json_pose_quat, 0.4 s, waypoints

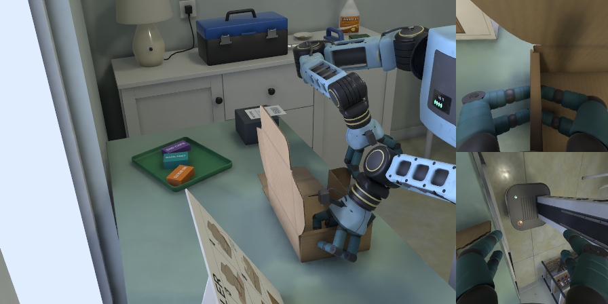R 241 -88 63, -37 11 -92, -92 7 38, 93, tips 18 -53 131, 19 56 131, -19 57 131, -19 -58 131. L 484 107 16, 57 -5 -82, -8 -100 0, 4, tips 19 12 106, 19 -7 105, -19 -7 105, -19 13 105. Base. Camera 841 806 661, -22 -86 -46, -96 27 -6
{"right": {"position": [0.241, -0.088, 0.063], "rotation": [0.099, 0.661, -0.725, -0.169], "gripper": 0.093, "thumb": [0.018, -0.053, 0.131], "index": [0.019, 0.056, 0.131], "middle": [-0.019, 0.057, 0.131], "ring": [-0.019, -0.058, 0.131]}, "left": {"position": [0.484, 0.107, 0.016], "rotation": [0.012, 0.952, -0.041, 0.302], "gripper": 0.004, "thumb": [0.019, 0.012, 0.106], "index": [0.019, -0.007, 0.105], "middle": [-0.019, -0.007, 0.105], "ring": [-0.019, 0.013, 0.105]}, "base": [0.000, 0.000, 0.000]}

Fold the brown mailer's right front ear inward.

{"right": {"position": [0.263, -0.140, 0.061], "rotation": [0.099, 0.661, -0.725, -0.168], "gripper": 0.077, "thumb": [0.018, -0.045, 0.132], "index": [0.019, 0.042, 0.132], "middle": [-0.019, 0.042, 0.132], "ring": [-0.019, -0.042, 0.132]}, "left": {"position": [0.486, 0.107, 0.007], "rotation": [0.003, 0.945, -0.033, 0.324], "gripper": 0.000, "thumb": [0.019, 0.006, 0.101], "index": [0.019, 0.001, 0.098], "middle": [-0.019, 0.001, 0.098], "ring": [-0.019, 0.007, 0.099]}}
